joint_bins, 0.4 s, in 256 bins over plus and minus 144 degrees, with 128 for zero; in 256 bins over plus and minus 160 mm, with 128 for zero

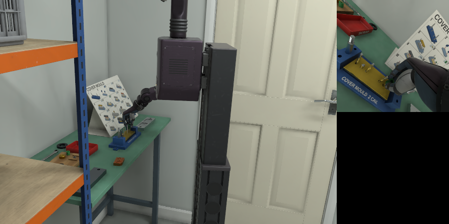R joints -44 48 20 109 33 -38 27, 291 -429 74, 0 -1 -100, 97 -26 0, 9, tips 13 27 105, 17 48 105, 4 49 105, -10 42 102, -24 45 92. Torso joints 797. Base. Camera 63 1199 663, 1 -96 -30, -100 -2 4

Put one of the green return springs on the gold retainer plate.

129 127 127 127 127 129 128 0 128 128 128 128 128 128 128 128 128 128 128 128 128 128 128 128 128 128 128
